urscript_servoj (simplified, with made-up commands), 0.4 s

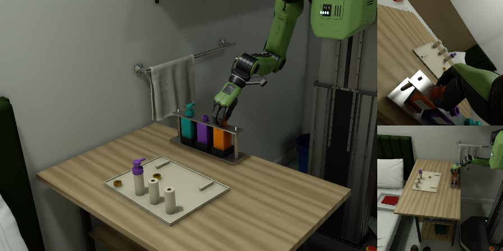R joints -20 22 128 -72 9, 370 -274 906, 1 -26 -97, 100 1 0, 27, tips 14 27 124, 24 68 126, 6 69 125, -10 41 57. Torso joints 810. Base. Camera 1509 585 1505, -68 -62 -40, -65 75 -5
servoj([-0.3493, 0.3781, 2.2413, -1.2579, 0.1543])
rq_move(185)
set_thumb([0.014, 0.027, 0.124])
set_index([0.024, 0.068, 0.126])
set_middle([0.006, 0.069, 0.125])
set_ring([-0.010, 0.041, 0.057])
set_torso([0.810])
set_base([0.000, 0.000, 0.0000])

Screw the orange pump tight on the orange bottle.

servoj([-0.3348, 0.4092, 2.2339, -1.3302, 0.5631])
rq_move(225)
set_thumb([0.018, 0.051, 0.116])
set_index([0.022, 0.054, 0.121])
set_middle([0.006, 0.055, 0.120])
set_ring([-0.010, 0.043, 0.056])
set_base([0.000, 0.000, 0.0001])
